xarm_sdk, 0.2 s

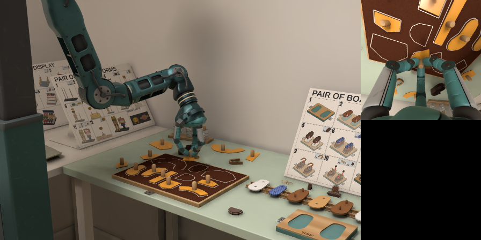R 412 -199 842, 1 0 -100, 20 98 0, 9, tips 0 -13 151, 12 7 151, -10 6 151. Base. Camera -736 -1102 1349, 74 61 -27, 63 -77 -1
arm.set_servo_cartesian([411.7, -199.1, 841.6, 179.8, 0.7, 168.5])
arm.set_gripper_position(51)
arm.move_thumb(0.0, -12.8, 151.5)
arm.move_index(11.6, 6.7, 151.1)
arm.move_middle(-10.4, 6.0, 151.2)
base.move(0.0, 0.0, 0.0)

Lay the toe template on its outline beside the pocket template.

arm.set_servo_cartesian([376.3, -212.1, 831.4, 179.9, 0.3, 149.3])
arm.set_gripper_position(0)
arm.move_thumb(0.0, -3.9, 147.5)
arm.move_index(-0.2, 0.4, 144.2)
arm.move_middle(1.2, -1.2, 144.3)
base.move(-0.1, 0.0, 0.0)
